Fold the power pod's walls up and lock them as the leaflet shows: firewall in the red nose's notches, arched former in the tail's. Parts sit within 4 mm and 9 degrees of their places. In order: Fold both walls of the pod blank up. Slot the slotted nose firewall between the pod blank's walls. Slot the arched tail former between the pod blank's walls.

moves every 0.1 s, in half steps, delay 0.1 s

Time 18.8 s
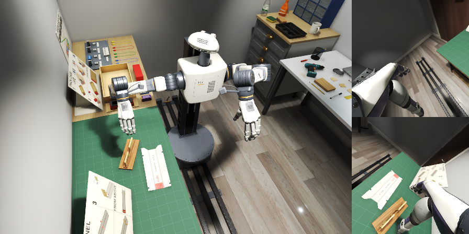C548 R451729438500600500530500404096t515488623i521606624m504606625r487607622l472604602e418738512 L583691403499600500470500596096t515512623i521394624m504394625r487393622l472396602e622678487

hold
R500496500 L500496500
R500486500e500486500 L500486500e500486500
R500472500e500472500 L500472500e502472499
R500458500e500458500 L500458500e500458500
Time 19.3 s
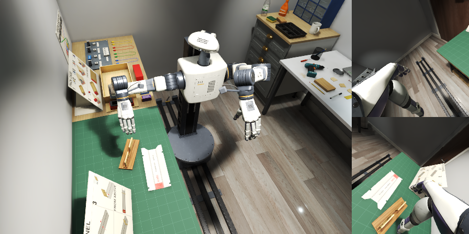C548 R451726438500600500530500404096t515488623i521606624m504606625r487607622l472604602e418735512 L583688403499600500470500596096t515512623i521394624m504394625r487393622l472396602e621675487

R501448502e500452496 L501448502e494454501
R500448500e500454496 L500448500e492454502
R500452500e500456496 L500452500e496456500
R500458500e500458500 L499458498e500458500
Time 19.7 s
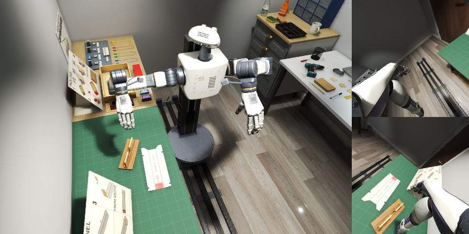C548 R451717438500600500530500404096t515488623i521606624m504606625r487607622l472604602e418728512 L583679403499600500470499596096t515512623i521394624m504394625r487393622l472396602e620668487

R500458500e500458500 L500458500e502456499
R500456500e501456502 L500456500e502454499
R500454500e500454500 L500454500e502454499
R500454500e499452503 L500454500e500454500
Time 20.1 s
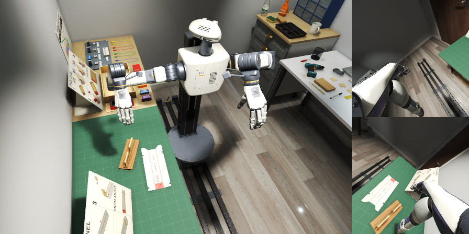C548 R451708438500600500530500404096t515488623i521606624m504606625r487607622l472604602e418719511 L583670403499600500470500596096t515512623i521394624m504394625r487393622l472396602e620659487

R500456500e500454500 L500456500e500456500
R500458500e500458500 L500458500e500456500
R500456500e500456500 L500456500e500456500
R500460500e499458503 L500460500e504456500
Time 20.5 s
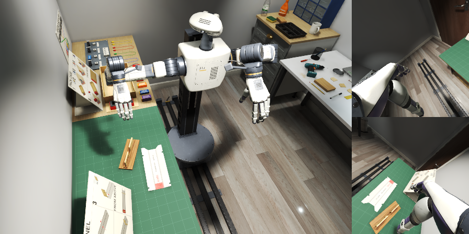C548 R451699438500600500530500404096t515488623i521606624m504606625r487607622l472604602e418710511 L583661403499600500470499596096t515512623i521394624m504394625r487393622l472396602e620650487

R500472500e500464509 L500472500e511462499
R500486500 L500488500
hold
hold
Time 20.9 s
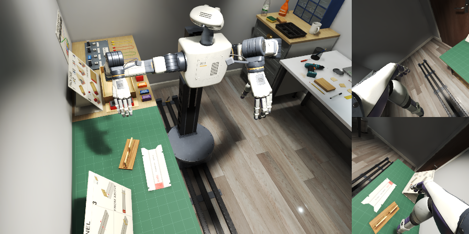C548 R451694438500600500530500404096t515488623i521606624m504606625r487607622l472604602e418703513 L583657403499600500470500596096t515512623i521394624m504394625r487393622l472396602e622643487

L499498498
hold
hold
B501500499
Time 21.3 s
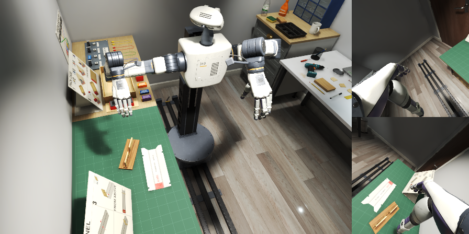C548 R451694438500600500530500404096t515488623i521606624m504606625r487607622l472604602e418703512 L583656403499600500470500596096t515512623i521394624m504394625r487393622l472396602e622643487

B503500494
B507500487
B511500478
B515500471
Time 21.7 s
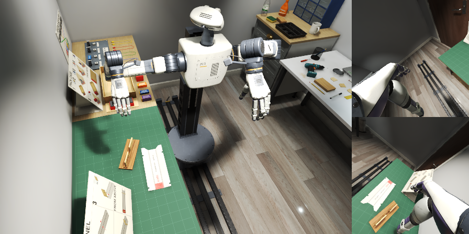C548 R448694439500600500526500404096t515488623i521606624m504606625r487607622l472604602e417703515 L578656400499600500474500596096t515512623i521394624m504394625r487393622l472396602e620643482

B519501463
B523502456
B528502449
B532503443
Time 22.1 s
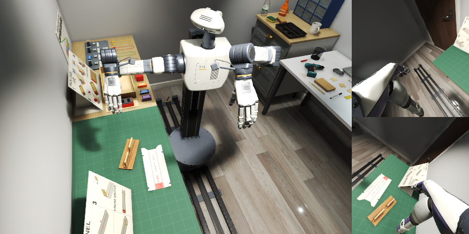C548 R439694443500600500516500401096t515488623i521606624m504606625r487607622l472604602e416703520 L565656391499600500484500599096t515512623i521394624m504394625r487393622l472396602e616643471

B535506438
B538509433
B542511427
B545513423
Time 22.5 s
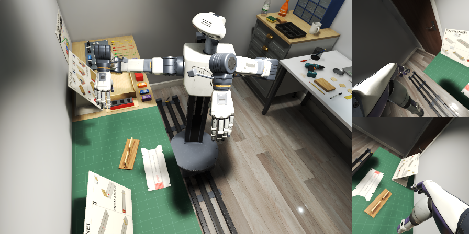C548 R427694451500600500498500400096t515488623i521606624m504606625r487607622l472604602e418703531 L540656376500600501502499600096t515512623i521394624m504394625r487393622l472396602e605643447

B548517419
B549521417
B548525415
B547529413
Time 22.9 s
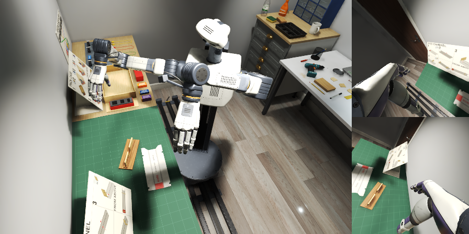C548 R417694463500600500474500403096t515488623i521606624m504606625r487607622l472604602e427703543 L510657364500600501526499597096t515512623i521394624m504394625r487393622l472396602e590643418

B547531413
B545534413
B542537413
B539539414
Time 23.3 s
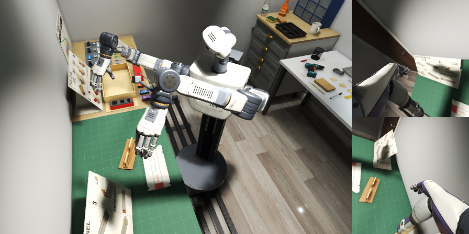C548 R417694480500600500451500413096t515488623i521606624m504606625r487607622l472604602e445703554 L482656360500600501549499587096t515512623i521394624m504394625r487393622l472396602e572643392

B535540417
B531540419
B527539422
B522537427
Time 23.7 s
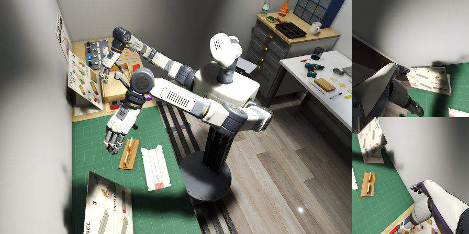C548 R428694497500600500429500429096t515488623i521606624m504606625r487607622l472604602e478703562 L459656365500600501570499571096t515512623i521394624m504394625r487393622l472396602e551643370

B518535432
B515533437
B513530443
B510526450
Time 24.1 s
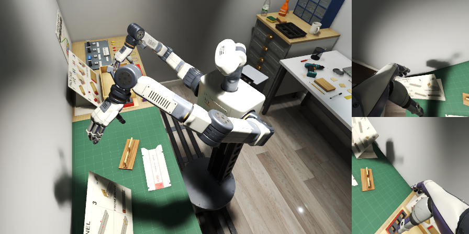C548 R441694510500600500418500443096t515488623i521606624m504606625r487607622l472604602e502703564 L447656374500600501582499557096t515512623i521394624m504394625r487393622l472396602e538643362

B506522457
B504518463
B504515470
B503511478
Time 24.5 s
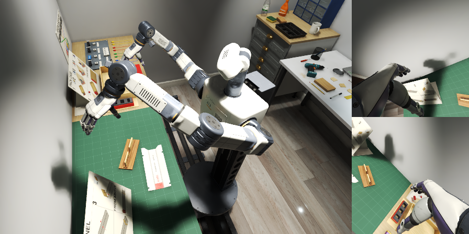C548 R450694517500600500412500452096t515488623i521606624m504606625r487607622l472604602e515703565 L442656381500600501588499548096t515512623i521394624m504394625r487393622l472396602e532643360

B501507486
B500503494
hold
hold
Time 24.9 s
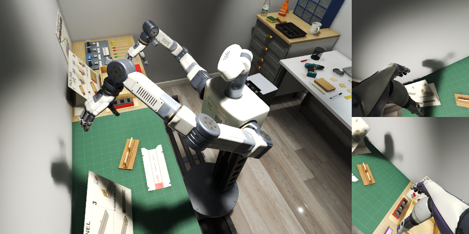C548 R453694519500600500411500455096t515488623i521606624m504606625r487607622l472604602e521703565 L440656383500600501589500545096t515512623i521394624m504394625r487393622l472396602e529643359

hold
hold
hold
hold
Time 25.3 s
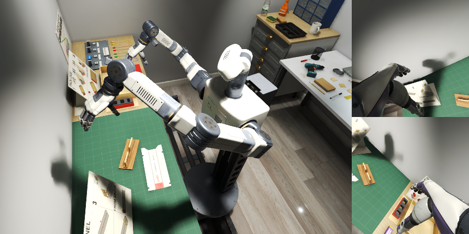C548 R453694519500600500411500455096t515488623i521606624m504606625r487607622l472604602e521703565 L440656384500600501589500545096t515512623i521394624m504394625r487393622l472396602e530643359

hold
E501500
E516505
E544513
E579524
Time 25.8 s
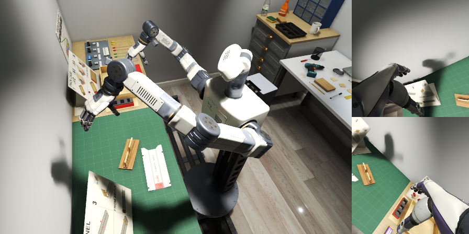C548 R453694519500600500411500455096t515488623i521606624m504606625r487607622l472604602e521703565 L440656384500600501589500545096t515512623i521394624m504394625r487393622l472396602e530643359

E609533
E627539
E628539
E611534
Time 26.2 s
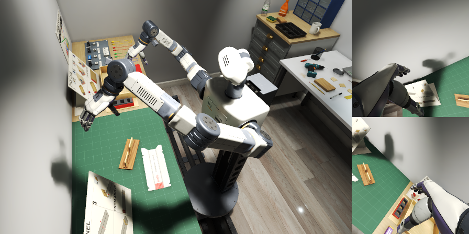C548 R453694519500600500411500455096t515488623i521606624m504606625r487607622l472604602e521703565 L440656384500600501589500545096t515512623i521394624m504394625r487393622l472396602e530643359

E579524
hold
hold
hold
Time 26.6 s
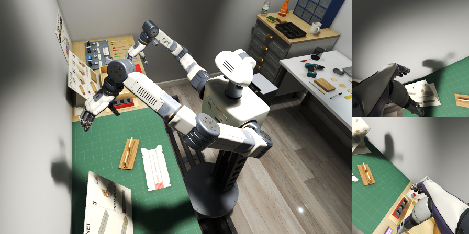C548 R453694519500600500411500455096t515488623i521606624m504606625r487607622l472604602e521703565 L440656384500600501589500545096t515512623i521394624m504394625r487393622l472396602e530643359

hold
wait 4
Ri501500500r500492501l500499501
Ri502500500m501500500r500462496l502480507
Rm502500500r502438471l505448498
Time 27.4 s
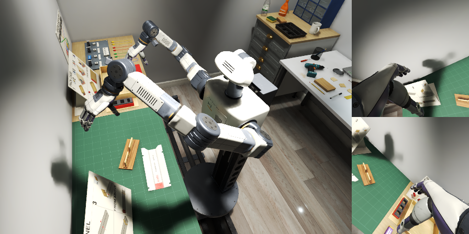C548 R453694519500600500411500455096t515488623i522605624m504606625r487600622l472603603e521703565 L440656384500600501589500545096t515512623i521394624m504394625r487393622l472396602e530643359

Ri502500500m502500500r503449450l507439471
Rr503477453l505462452
Rl502489465
Rr500500492l500501484
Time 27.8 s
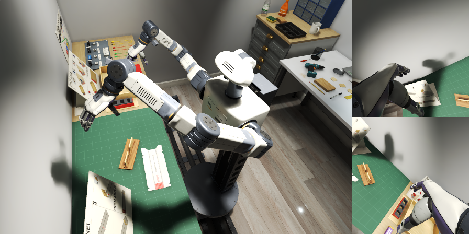C548 R453694519500600500411500455096t515488623i524605624m506606625r490540571l479538568e521703565 L440656384500600501589500545096t515512623i521394624m504394625r487393622l472396602e530643359

hold
Rr500500499 Lm500501500
Rl500500499 Li498500500m500515500r500508501l500501501
Li496500500m500547485r500538496l502520507
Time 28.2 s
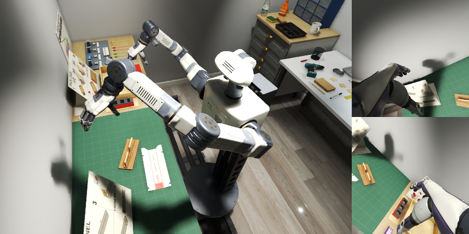C548 R453694519500600500411500455096t515488623i524605624m506606625r490540567l479539560e521703565 L440656384500600501589500545096t515512623i521394624m504395625r487393622l472396602e530643359

Li495500500m501554465r502562471l505552498
Lm502539454r503551451l507561471
Li498500500m502516466r503523453l505538452
Ll502511465
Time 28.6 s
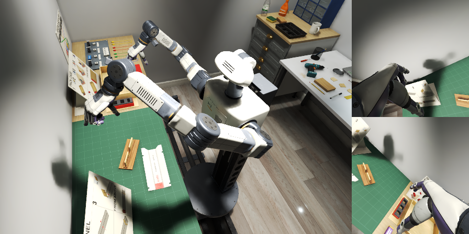C548 R453694519500600500411500455096t515488623i524605624m506606625r490540566l478539560e521703565 L440656384500600501589500545072t515512623i516396624m505454584r490459582l478459587e530643359

Ll500499484
Lr500500498
Lr500500499
L498502504504502502500l500500499
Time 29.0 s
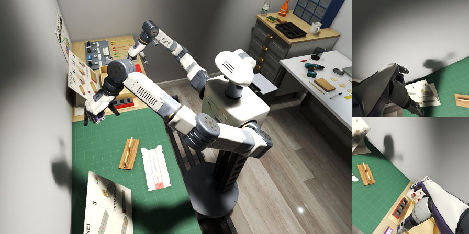C548 R453694519500600500411500455096t515488623i524605624m506606625r490540566l478539560e521703565 L440656384500600501589500545072t515512623i515394624m506457575r490460567l479461561e530643359

L496506512510504503500
L494510520517506502500
L494512529525508504500e503506481
L494512538533508506500e507508472
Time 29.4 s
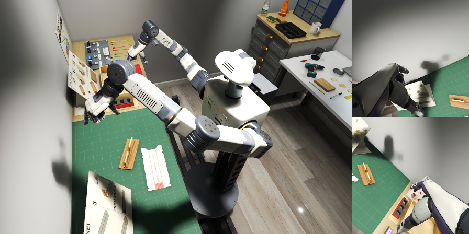C548 R453694519500600500411500455096t515488623i524605624m506606625r490540566l478539560e521703565 L440658387499600509591497542072t515512623i515394624m506457575r490460566l478461560e529644358

L498510544541510508500e507512463
L503506555550510508500e507520456
L508500560560510506500e509524451
L515490564568510503500e513526448
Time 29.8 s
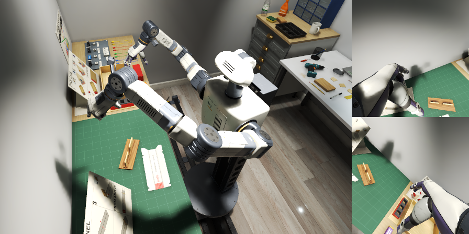C548 R453694519500600500411500455096t515488623i524605624m506606625r490540566l478539560e521703565 L439659398496592539594490534072t515512623i515394624m506457575r490460566l478461560e530646351

L524478564576508501500e516532443
L534464560584506498500e516536438
L545450552592504491500e522540435
L552432538598502485500e527542435
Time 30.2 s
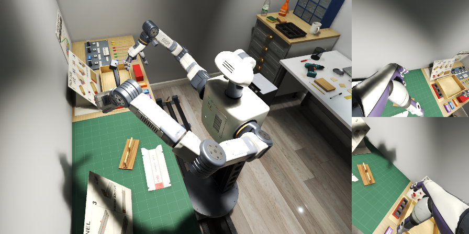C548 R453694519500600500411500455096t515488623i524605624m506606625r490540566l478539560e521703565 L445652412499559581595475520072t515512623i515394624m506457575r490460566l478461560e533652340

L555420519603500479500e529546434
L558410501608500470500e534550434
L557408477612498461500e537554436
L548410459617498447500e538552443
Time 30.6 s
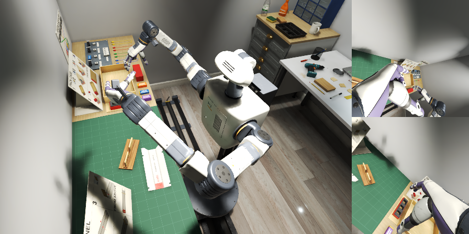C548 R453694519500600500411500455096t515488623i524605624m506606625r490540566l478539560e521703565 L456633416503490600588453493072t515512623i515394624m506457575r490460566l478461560e539661327

L531426448620498431500e533550454
L511448447621502418500e524544465
L493478452615508411500
L481502459611512406500
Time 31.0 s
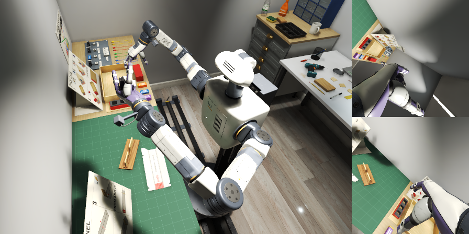C548 R453694519500600500411500455096t515488623i524605624m506606625r490540566l478539560e521703565 L461617405477425562559439447072t515512623i515394624m506457575r490460566l478461560e546670317

L473528464606512406500
L471552469602512406500
L475572474600512405500e501528494
L481590479597510406500e504524493
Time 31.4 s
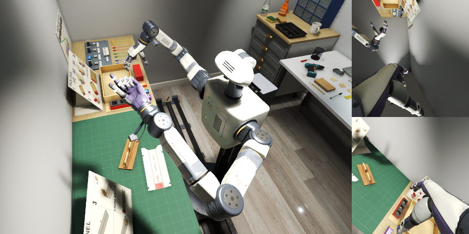C548 R453694519500600500411500455096t515488623i524605624m506606625r490540566l478539560e521703565 L452627395422437503516476404072t515512623i515394624m506457575r490460566l478461560e547677314

L489604486595506407500e504524493
L499614493590502411500e503520495
L512620499585498413500e502520496
L522622505579494415500e505516494
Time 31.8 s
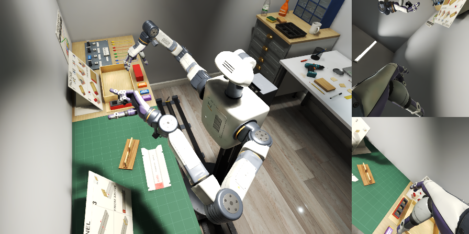C548 R453694519500600500411500455096t515488623i524605624m506606625r490540566l478539560e521703564 L451648392401493484513525404072t515512623i515394624m506457575r490460566l478461560e548680313

L534622508575490419500e505516496
L544618511567486422500e505514496
L553610511560482427500e504512497
L557602511552480430500e505510496
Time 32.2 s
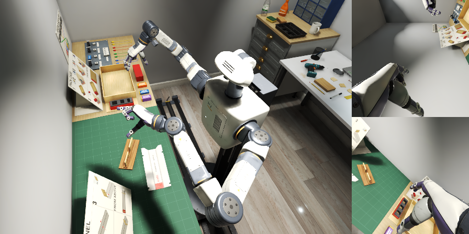C548 R453694519500600500411500455096t515488623i524605624m506606625r490540566l478539560e521703564 L459675394416554490543553427072t515512623i515394624m506457575r490460566l478461560e549684312

L560594510546478436500e504512497
L559582508538478443500
L557572507531478448500
L555562506524480454500
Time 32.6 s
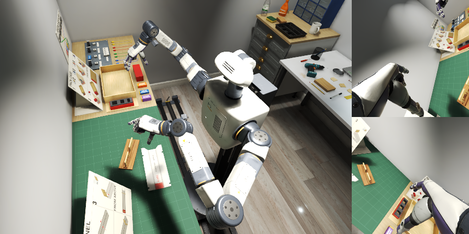C548 R453694519500600500411500455096t515488623i524605624m506606625r490540566l478539560e521704564 L472695396447585501574547452072t515512623i515394624m506457575r490460566l478461560e550688311

L552552504518480460500
L544542502515482467500
L535532502511486474500
L527524500508490480500
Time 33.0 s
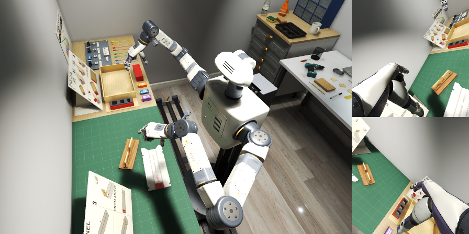C548 R453694519500600500411500455096t515488623i524605624m506606625r490540566l478539560e521703564 L483706397471595508590530468072t515512623i515394624m506457575r490460566l478461560e550689311

L518516500505494487500
L509508500
L504502502501500498500
hold
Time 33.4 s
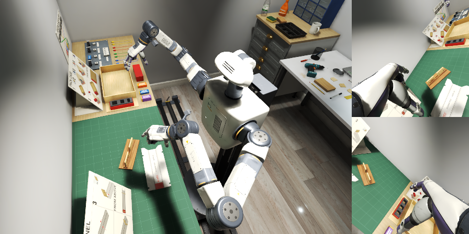C548 R453694519500600500411500455096t515488623i524605624m506606625r490540566l478539560e521703564 L486709397478597510593524473072t515512623i515394624m506457575r490460566l478461560e550690311

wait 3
R500502500
R498504499
R497508496498498499500
R496512494
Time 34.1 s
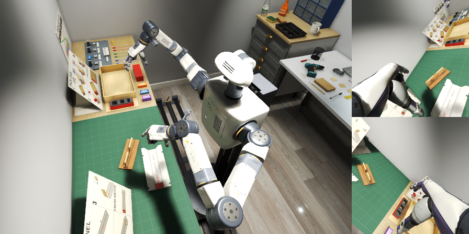C548 R453694519500600500411500455096t515488623i524605624m506606625r490540566l478539560e521704564 L486708397478597510593524473072t515512623i515394624m506457575r490460566l478461560e550690311

R496516494499496497500e499508497
R496520491497496496500e496514495
R492524489497494496500e494516495
R491528487497494496500e494520495
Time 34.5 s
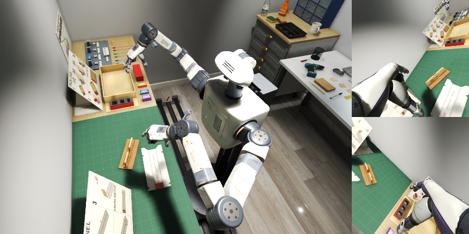C548 R452697517502600499412501453096t515488623i524605624m506606625r490540566l478539560e520705564 L486708397478597510593524473072t515512623i515394624m506457575r490460566l478461560e550690311

R491528482495492497500e494518495
R493532478495490497500e495524493
R492536476496490495500e489526490
R490538470496488495500e488524489 L500500500
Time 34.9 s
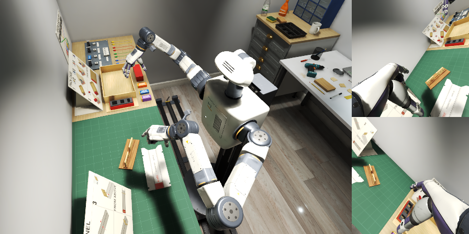C548 R451703514504600496415502448096t515488623i524605624m506606625r490540566l478539560e519709563 L486708397478597510593524473072t515512623i515394624m506457575r490460566l478461560e550690311

R489540465494488495500e486528488
R490540459493486496500e484526487
R491540455493484496500e483528485
R494542450493482496500e481528484
